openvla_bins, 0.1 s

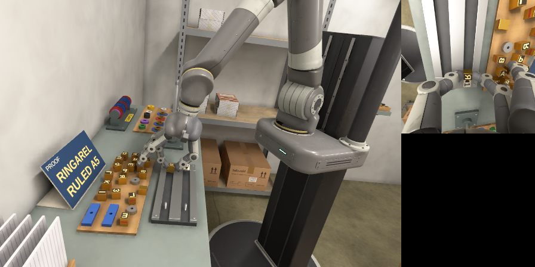R -90 95 804, -29 88 38, -96 -25 -15, 16, tips 0 -21 175, 30 95 176, 0 18 178, -30 95 176. Base. Camera 463, 13 -91 -39

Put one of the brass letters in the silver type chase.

128 128 128 128 128 128 3 128 123 130 128 128 128 128 134 131 128 128 128 128 128 128
